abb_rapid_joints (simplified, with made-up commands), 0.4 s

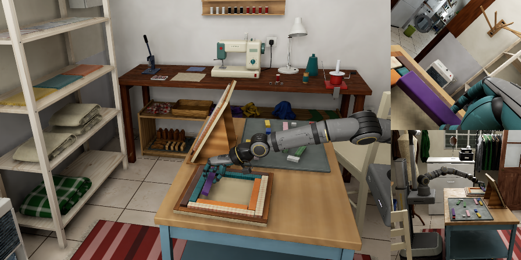R joints -35 69 -44 54 39 15 5, 728 147 53, 33 -1 -94, 94 -5 33, 9, tips 13 24 104, 13 55 105, 5 38 53. Torso joints 469. Base. Camera 539 1178 702, 21 -89 -40, -98 -21 -3
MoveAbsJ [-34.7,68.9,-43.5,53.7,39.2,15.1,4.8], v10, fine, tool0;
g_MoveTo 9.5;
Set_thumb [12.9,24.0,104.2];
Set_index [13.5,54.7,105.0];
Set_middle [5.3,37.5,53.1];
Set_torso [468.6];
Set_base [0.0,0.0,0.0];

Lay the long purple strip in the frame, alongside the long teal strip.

MoveAbsJ [-34.7,68.9,-43.3,54.3,39.9,14.4,5.8], v10, fine, tool0;
g_MoveTo 0.0;
Set_thumb [13.8,35.9,100.6];
Set_index [14.9,42.9,101.5];
Set_middle [5.3,37.6,53.2];
Set_base [0.0,0.1,0.0];
